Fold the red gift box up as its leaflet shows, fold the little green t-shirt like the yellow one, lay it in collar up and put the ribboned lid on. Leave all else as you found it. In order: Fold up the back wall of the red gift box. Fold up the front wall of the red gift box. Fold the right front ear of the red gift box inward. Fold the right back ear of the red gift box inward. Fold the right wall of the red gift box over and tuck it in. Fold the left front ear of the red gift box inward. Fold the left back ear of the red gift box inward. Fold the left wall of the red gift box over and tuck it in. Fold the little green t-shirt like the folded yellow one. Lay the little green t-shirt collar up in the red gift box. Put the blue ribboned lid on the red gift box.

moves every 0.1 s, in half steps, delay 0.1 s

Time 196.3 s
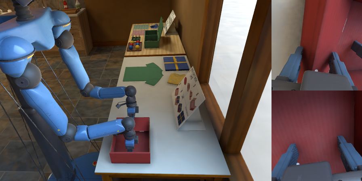C534 R476741443501600500494500400080e397680429 L478729488499596471495471404053e403680528

hold
hold
hold
L503502500500500500497
hold
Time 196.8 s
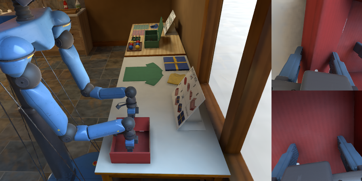C534 R476741443501600500494500400080e397680429 L478729488499597475495475403056e404680528

L503502500500500500490
L501502498499500502504
L502500494497500500508
hold
hold
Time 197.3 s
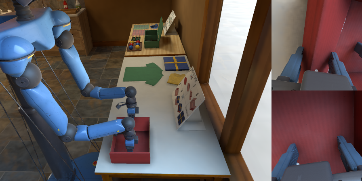C534 R476741443501600500494500400080e397680429 L478729488499597475495475403058e404680528

hold
L501502498
L501504498503500500494
L502508501510500501500
L502512501516500500497
L503514503518500500500
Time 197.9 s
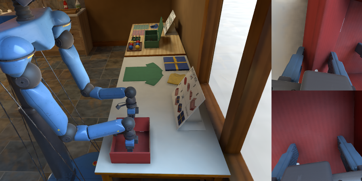C534 R476741443501600500494500400080e397680429 L478729489499598478495478403050e404680527

L502514504518500500496
L503514505518500500500
L503514505518500500500
L503514505518500500500
L503514505517498499500
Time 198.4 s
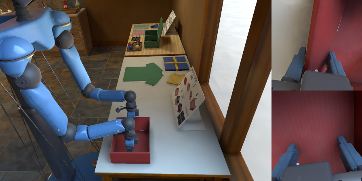C534 R476741443501600500494500400080e397680429 L478732490500600496494496400044e406679525

L502514507514498499500
L502514507510500501497
L502514504507500501500
L502512504507500501500
L503512505506500500500
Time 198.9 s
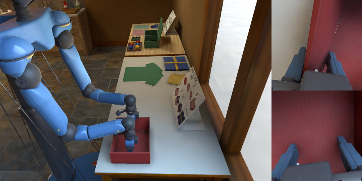C534 R476741443501600500494500400080e397680429 L478736491500600507495507400044e407679523

L503510505503500500497
L502508504503500500500
L503506503503500500497
L503504503
L503502503499500502495
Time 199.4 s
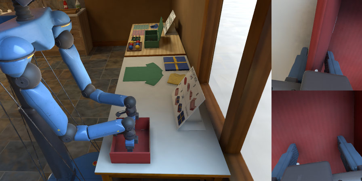C534 R476741443501600500494500400080e397680429 L478738493501599511495511401036e407679523

L502502504
L503502503497500500494
L503502505497500500500
L503502503497500500494
L503500505
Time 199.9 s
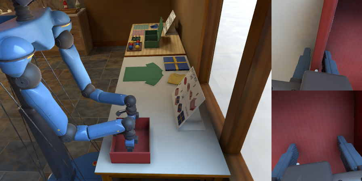C534 R476741443501600500494500400080e397680429 L478738493500600507494507400026e406679524

L503500503500498500500
hold
hold
hold
hold
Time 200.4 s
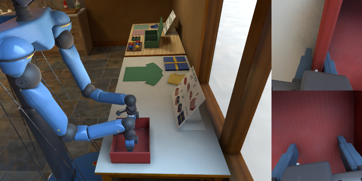C534 R476741443501600500494500400080e397680429 L478738493500600505495505400022e406679524

L503504503
L505506504
hold
hold
hold
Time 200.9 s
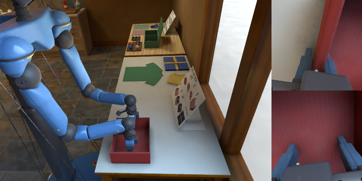C534 R476741443501600500494500400080e398680429 L478738493500600505495505400022e406679524

R503502500 L503502500500500500500
hold
hold
hold
hold
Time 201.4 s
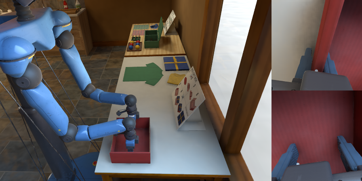C534 R477741443500600500494500400080e398680430 L479738494500600505495505400022e406679524

R497502500
R497502500 L499504502
R496502499 L499506502
R494502500 L497506500
L497506500
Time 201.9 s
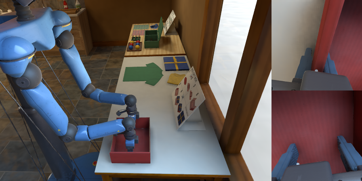C534 R477741443501600500494500400080e397680429 L479738494501600505495505400022e406679524

L497508500
L497510500
L497510500
hold
L497508500503500500500
hold
